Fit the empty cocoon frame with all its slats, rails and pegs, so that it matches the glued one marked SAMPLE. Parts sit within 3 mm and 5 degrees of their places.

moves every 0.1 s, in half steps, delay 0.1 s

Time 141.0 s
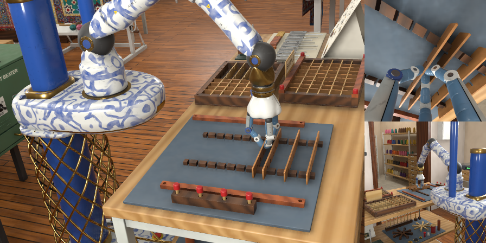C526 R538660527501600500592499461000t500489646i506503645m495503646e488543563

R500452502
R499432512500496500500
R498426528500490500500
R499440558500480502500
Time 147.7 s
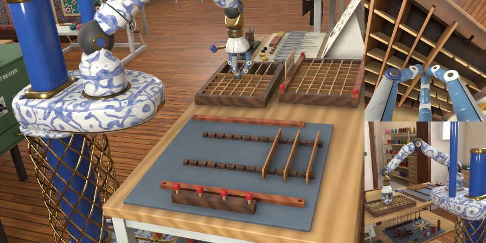C526 R537659663500600499540501592004t500486646i506504645m493504647e488543624

R500490502t500499499i503502500m499502499
R500482500t500498499i503502500m498501499
R500478498i502501500m499501500
R500484498m498501500
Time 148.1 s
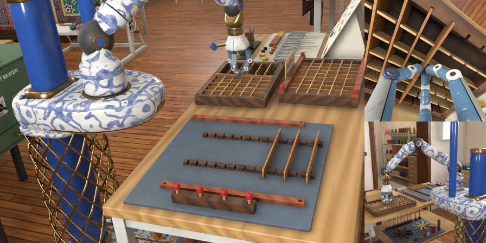C526 R537656663500600499540501592009t500483646i509505645m491505645e487542624

Rt500501501i503502501m496502501
Ri504502501m496502501
hold
R500496496500502500500m498501500
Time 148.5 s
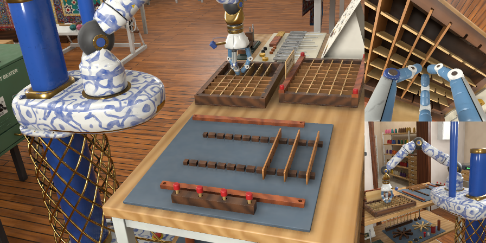C526 R537655663500600499540501592014t500484646i512507646m488507646e487541623

R500478482500506500500m499501500
R501460462500512500500
R502460430500522500500
R504474403500532500500
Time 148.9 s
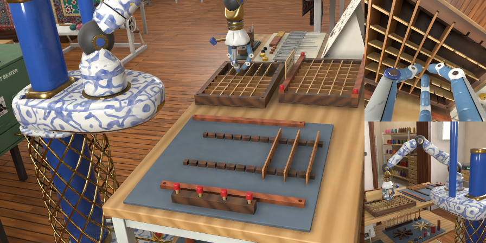C526 R537649658501600499545501589015t500484647i513507646m487508646e485538621

R506488389500536502500
R508494385500538502500
R506498383500536500500
R506500383500538500500
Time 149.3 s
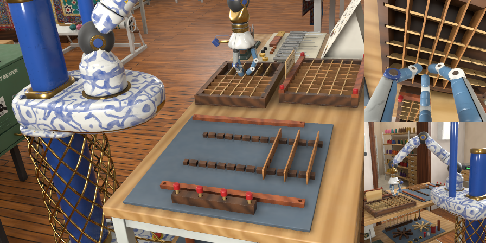C526 R539647631500600499569500572015t500484647i513507646m487508646e482529608

R506500383500538500500
R506500385500538500500
R506500383500536500500
R506500385500536500500
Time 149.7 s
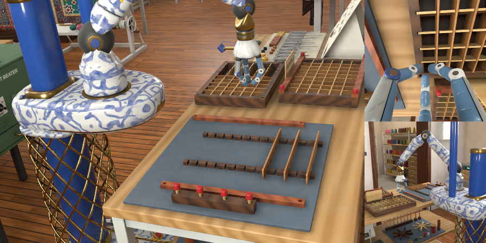C526 R540647610500600500585500553015t500484647i513507646m487508646e482527600

R508498383500538500500
R506498385500538500500
R506500385500538500500
R506500385498536500500
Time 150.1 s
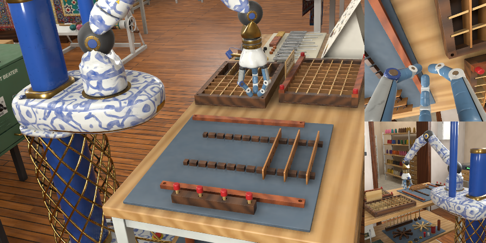C526 R542647586500600500596500528015t500484647i513507646m487508646e482527590

R506500383498536500500
R506500383500538500500
R506500385500538500500
R506498385500538500500
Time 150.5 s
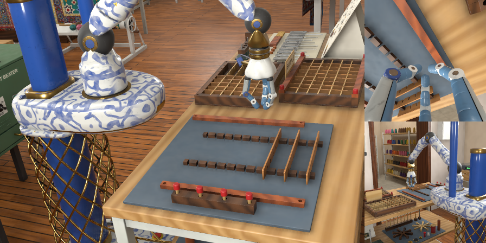C526 R543647561500600500600500501015t500484647i513507646m487508646e483530580

R506500385500536500500
R504502385500536498500
R505508395500534498500
R504516409498530498500
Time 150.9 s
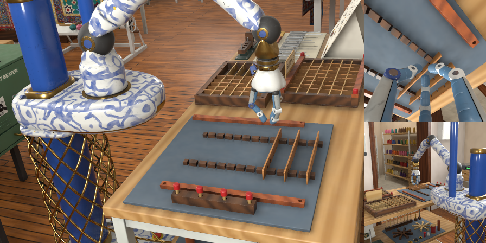C526 R544647537500600500597500474015t500484647i513507646m487508646e485536570

R504528435498522500500
R502534458500514500500
R500524480
hold
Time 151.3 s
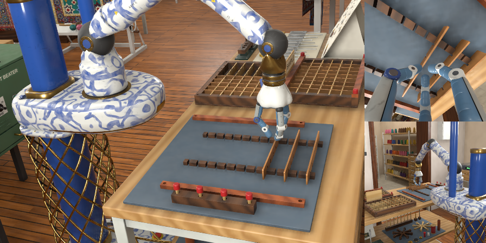C526 R545653525499600501592501461015t500484647i513507646m487508646e488544562

R500500502498500498500
R500498502
hold
hold
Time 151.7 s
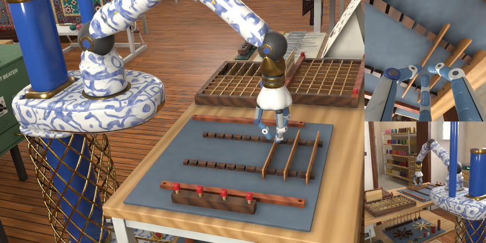C526 R545654525500600500592500461015t500484647i513507646m487508646e488544562

hold
R500514500
R500528500e512516501
R500534500
R500530500
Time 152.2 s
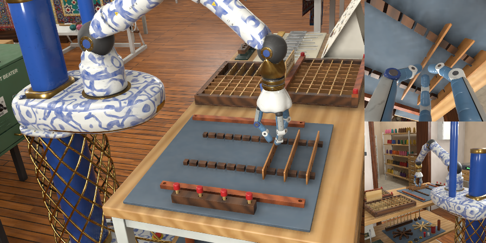C526 R545657524500600500592500461015t500484647i513507646m487508646e490546562

R500516500
R500506500
hold
Rt500505500i497498500m504498500
